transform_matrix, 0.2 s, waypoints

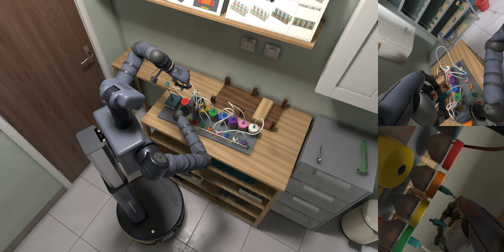R 585 85 1000, 90 -40 -18, 41 91 0, 1, tips 17 35 105, 18 57 108, 7 45 63, -10 43 56, -22 42 51. L 403 48 1284, 21 15 -97, -58 81 0, 2, tips 19 -34 107, 20 -57 107, 7 -45 63, -10 -44 56, -22 -42 51. Base. Camera -60 -730 2204, 31 49 -81, 83 -56 -3
right matrix: -0.160 0.412 0.897 0.585 0.078 0.911 -0.405 0.085 -0.984 0.005 -0.178 1.000; gripper: 0.001; thumb: 0.017 0.035 0.105; index: 0.018 0.057 0.108; middle: 0.007 0.045 0.063; ring: -0.010 0.043 0.056; little: -0.022 0.042 0.051
left matrix: -0.784 -0.584 0.210 0.403 -0.564 0.812 0.150 0.048 -0.258 -0.001 -0.966 1.284; gripper: 0.002; thumb: 0.019 -0.034 0.107; index: 0.020 -0.057 0.107; middle: 0.007 -0.045 0.063; ring: -0.010 -0.044 0.056; little: -0.022 -0.042 0.051
base: 0.000 0.000 0.000

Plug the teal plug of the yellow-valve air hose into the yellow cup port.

right matrix: -0.178 0.413 0.893 0.582 0.170 0.907 -0.385 0.087 -0.969 0.083 -0.231 0.993; gripper: 0.000; thumb: 0.019 0.053 0.095; index: 0.022 0.039 0.097; ring: -0.011 0.042 0.056; little: -0.022 0.041 0.051
left matrix: -0.785 -0.583 0.210 0.403 -0.564 0.813 0.148 0.048 -0.257 -0.002 -0.966 1.284; gripper: 0.000; thumb: 0.021 -0.043 0.103; index: 0.020 -0.050 0.103; middle: 0.007 -0.045 0.062; ring: -0.010 -0.043 0.055; little: -0.021 -0.042 0.051
